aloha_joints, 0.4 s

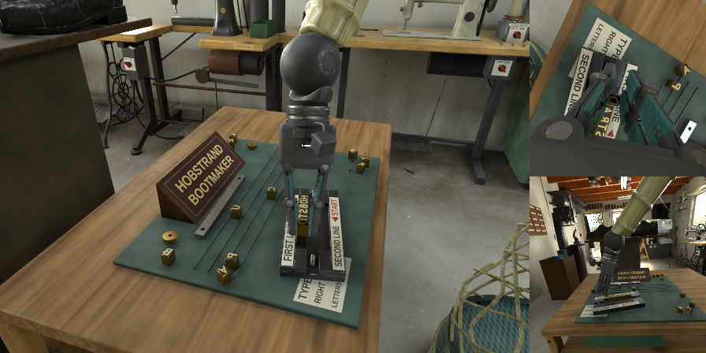R joints 128 -10 41 97 -15 -28 126, 642 275 90, -6 34 -94, 99 16 0, 17. Torso joints 499. Base. Camera 584 729 432, 22 -84 -50, -97 -25 0
[2.241, -0.175, 0.707, 1.689, -0.255, -0.493, 2.195, 0.15, 0.499, 0.000, 0.000, 0.000]

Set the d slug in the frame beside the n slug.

[2.249, -0.197, 0.705, 1.687, -0.238, -0.478, 2.221, 0.10, 0.499, 0.000, 0.000, 0.000]
